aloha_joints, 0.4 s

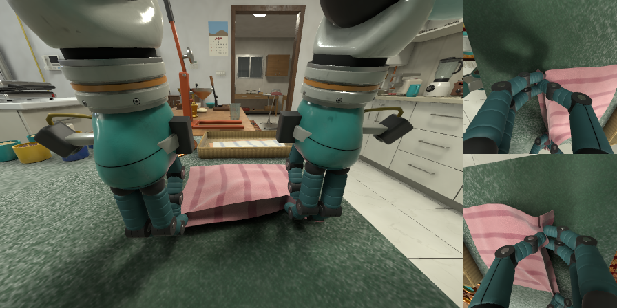R joints 102 56 -82 136 68 -85 -75, 380 -97 30, 22 0 -98, -98 0 -22, 0, tips 0 1 142, 12 13 144, -12 11 145. L joints 133 47 -114 138 -109 59 122, 347 76 28, 20 -1 -98, 98 0 20, 0, tips 0 5 141, 12 -3 143, -12 -2 144. Torso joints 397. Base. Head 0 22. Camera 190 0 180, 93 0 -38, 0 -100 0
[2.323, 0.819, -1.991, 2.414, -1.897, 1.026, 2.136, 0.00, 0.000, 0.005, 0.141, 0.012, -0.003, 0.143, -0.012, -0.002, 0.144, 1.775, 0.976, -1.423, 2.373, 1.185, -1.490, -1.313, 0.00, 0.000, 0.001, 0.142, 0.012, 0.013, 0.144, -0.012, 0.011, 0.145, 0.397, 0.000, 0.000, 0.000, -0.002, 0.385]

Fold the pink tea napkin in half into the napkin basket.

[2.319, 0.817, -1.989, 2.418, -1.901, 1.029, 2.143, 0.00, 0.000, -0.016, 0.127, 0.012, 0.013, 0.134, -0.012, 0.018, 0.133, 1.774, 0.974, -1.424, 2.378, 1.183, -1.493, -1.307, 0.00, 0.000, 0.026, 0.124, 0.012, -0.003, 0.136, -0.012, -0.013, 0.133, 0.397, 0.000, 0.000, 0.000, 0.000, 0.383]
